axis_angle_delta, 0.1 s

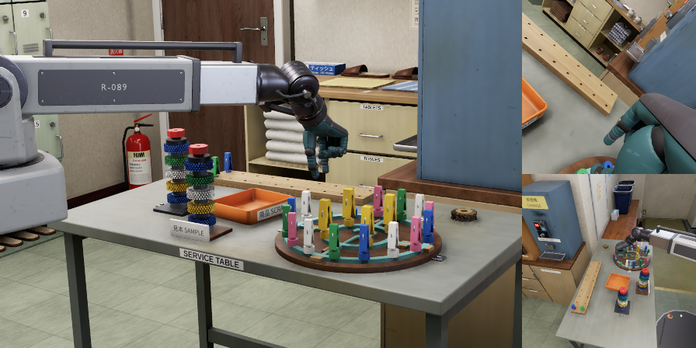R 709 -100 120, 0 0 -100, 95 30 0, 10, tips 15 26 122, 15 68 123, 6 35 83, -9 30 75, -18 31 66. Base. Camera -477 -1365 542, 61 75 -24, 77 -63 -3

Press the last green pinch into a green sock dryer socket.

position: 0.5 5.3 0.0; rotation: 0.93 -0.31 0.20 0.3; gripper: 1.0; thumb: 0.0 0.0 0.0; index: 0.0 0.0 0.0; middle: 0.0 0.1 0.3; ring: -0.1 0.1 0.2; little: 0.0 0.1 0.5
base: 0.0 0.0 0.0
